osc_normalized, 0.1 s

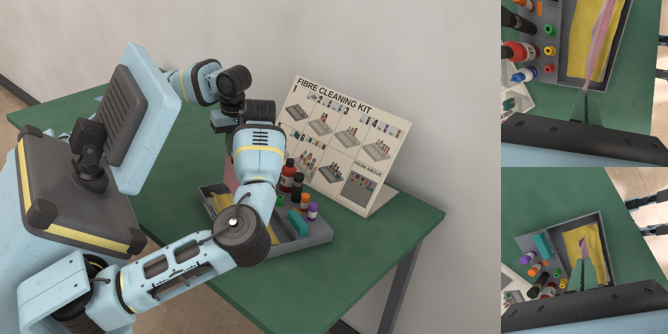R 533 -57 178, 0 0 -100, -100 7 0, 2. L 547 126 178, 0 0 -100, -100 6 0, 2. Base. Camera 81 -958 920, 36 75 -56, 91 -40 6

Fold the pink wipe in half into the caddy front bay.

[0.019, -0.003, 0.000, 0.000, 0.000, 0.000, 0.93, 0.016, -0.007, 0.000, 0.000, 0.000, 0.000, 0.94, 0.000, 0.000, 0.000]
